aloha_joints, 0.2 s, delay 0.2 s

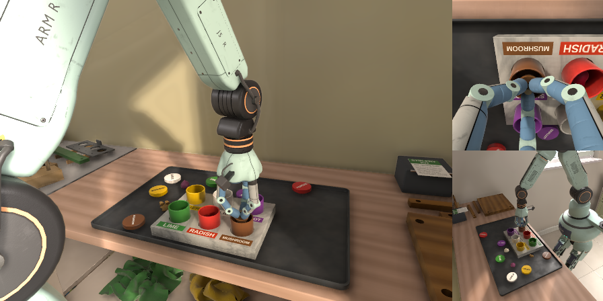R joints 15 19 122 4 32 -78, 378 -105 919, 1 0 -100, 50 87 0, 5, tips 0 -9 145, 9 5 145, -10 6 146. Torso joints 278. Base. Camera -128 -295 1267, 86 37 -35, 38 -92 -5
[0.262, 0.326, 2.123, 0.065, 0.558, -1.361, 0.04, 0.000, -0.009, 0.145, 0.009, 0.005, 0.145, -0.010, 0.006, 0.146, 0.278, 0.000, 0.000, 0.000]

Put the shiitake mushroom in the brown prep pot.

[0.262, 0.326, 2.122, 0.065, 0.559, -1.362, 0.07, 0.000, -0.012, 0.146, 0.013, 0.007, 0.145, -0.013, 0.008, 0.146, 0.278, 0.000, 0.000, 0.000]
